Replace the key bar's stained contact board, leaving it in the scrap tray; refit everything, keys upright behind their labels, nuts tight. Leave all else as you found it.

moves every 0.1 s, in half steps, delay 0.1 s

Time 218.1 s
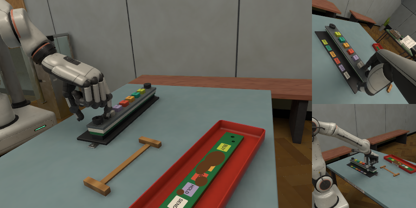C522 R448565404500600500600500499032t522532677i520608679m509561605r486558594l470555585e336451445

Ri501493499
hold
R500500500
R508500495i500499500
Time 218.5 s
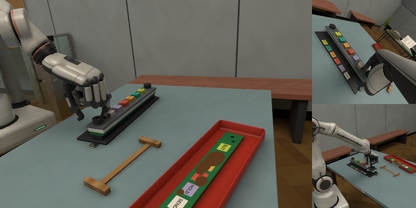C522 R448565404500600500600500499028t522532677i521602678m509561605r486558594l470555585e336451445

R519500485
R526498472500488498500
R527498458500474498500t500501500
R516500465500466500500t500502500i500498500
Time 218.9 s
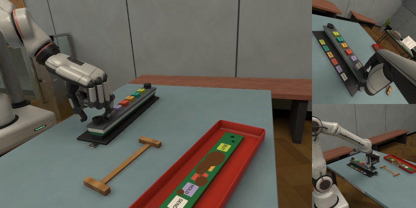C522 R453565399500600500600500508028t522532677i521602678m509561605r486558594l470555585e344451440

R505500484500464500500t500508499i501492499m500500498r500500498l500500498
R498498498500476498500t500501500i500497500m500501500r500499500l500501500
Rt500506499i500494499m500500499r500500499l500500499
Rt500497500i499502500m500500501r500500501l500500501
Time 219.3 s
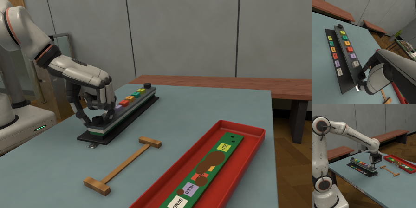C522 R454565397501600500597499526022t522536676i522597678m509562604r486557593l470556584e348452436

R498500500500500500500t500499500i500501500m500500501
Rt500502501i500498501
R500498500
Rt500504500
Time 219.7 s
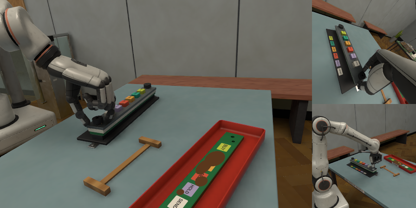C522 R454565397501600500597499526019t522538677i522596678m509562605r486557594l469556585e348452436

Rt500505500i500494500
Rt500505500i500494500
Ri500494500
Rt499499500i500493500
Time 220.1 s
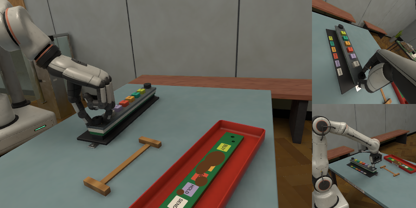C522 R454565397501600500597499526013t522542677i522591679m509562605r486557594l469556585e348452436

Rt500506498i500492498m500500499r500500499l501500499
Rt501515496i502485495m500500496r500500496l501501496
Rt502524493i504478492m500499495
R496500500500516500500m500500495r500500496l501501496
R496498500500538500500t502524493i504478492m500500495r500500496l501501497
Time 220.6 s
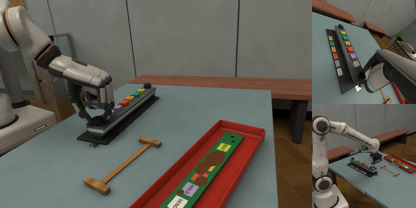C522 R454565397501600500598499522011t521543676i523589678m509561601r486557590l470557581e348452436

R496500500500548500500m500500495r500500496l501501497
R496500500500546500500t505523493m500500496r500501496l500501497
R498498500498542500500m500500496r500501496l500500497
R498498498498534500500t510522494i501478493m500500496r500501496l500501497
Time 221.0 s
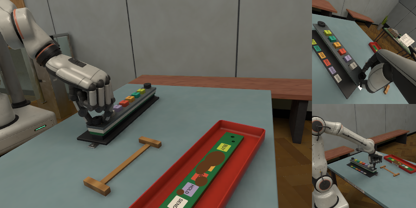C522 R454565397500600501599500488010t515544676i524589678m509562595r486558585l470558577e342451441

R496498498498530500500
R496498498498528500500t512523494m500501496r499501497l500501497
R498498498498522500500
Rt513523493r499502498l500501498
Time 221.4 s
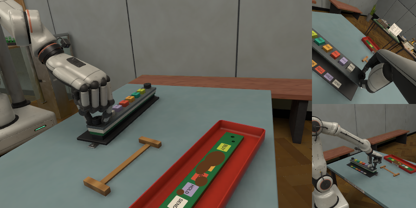C522 R454565397501600500595499469011t517543676i522588678m509563590r486559581l469559573e339451443

Rm500501499
hold
Ri503479493m500501499r500502499
Rt506513497i502488497r500501499
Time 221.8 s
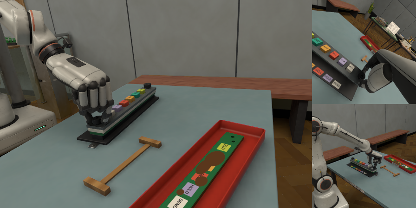C522 R454565396500600500595499468012t518543676i522589678m509564589r486561580l469560572e339451443

R498498500500500500500t500501500i500499500m500499500r500499500
Rt500499500i500501500
Rt500498500i499501500r500499500
Rt501498500i500501500
Rt501498500i500502500
R498494500t502493500i500508500m500499506r500499503l500499502
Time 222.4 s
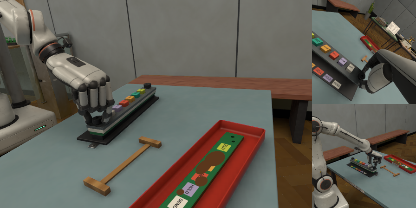C522 R454565397500600500595500468016t518540677i522591679m509563589r486559580l469560572e339451443

R498482500t502493500i499508499r500498509l501497507
R498462502t503495500m499500511l500498505
R494440506500504500500i500502500m499500509r500499505l502496505
R479430515500510500500t501497500i500503500m500500504r500500503l501498504
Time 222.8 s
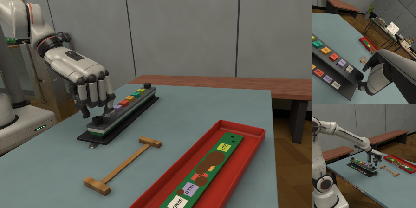C522 R453558397501600500594499467025t521534677i521600678m509562600r486557588l469556578e335451445

R458436529500520500500t500492500i500507500m500500503r500500503l501498504
R443450540500528502500t501487500i500512500m500500503r500500503
R437466546500532502500t501483500i500516500r500500503l500500502
R435476546500532502500t501484500i500516500m500500503r500500503l500501502
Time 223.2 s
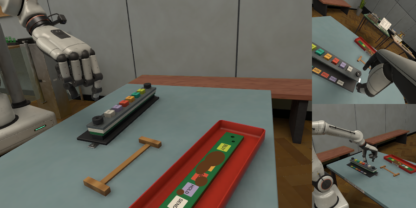C522 R442546405501600500586499449043t521522677i521612678m509561604r486557592l470554582e316454451

R437480544500528502500t500489500
R445484539502520504500l500501502
R460488528502514504500
R477494517
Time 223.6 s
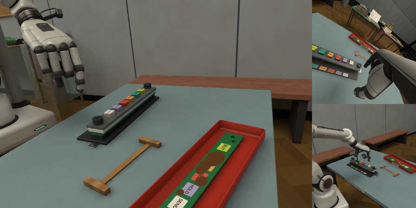C522 R430542414502600499576498435060t521511677i521622678m509561605r486557594l469556585e301459450

R490500507502502504500l501500500
hold
hold
R500500498
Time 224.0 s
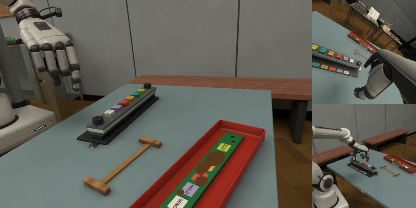C522 R430542415500600500576500434060t521511677i521622678m509561605r486557594l470556585e300459450

hold
hold
hold
hold
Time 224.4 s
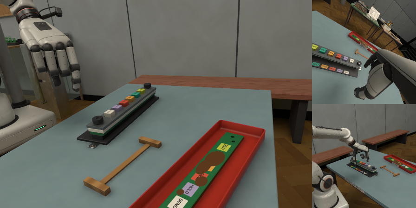C522 R430542415500600500576500435060t521511677i521622678m509561605r486557594l470556585e301459450

hold
hold
hold
hold
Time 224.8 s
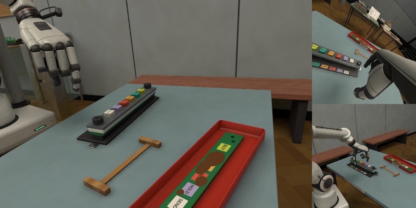C522 R430542415500600500576500435060t521511677i521622678m509561605r486557594l470556585e301459450

done
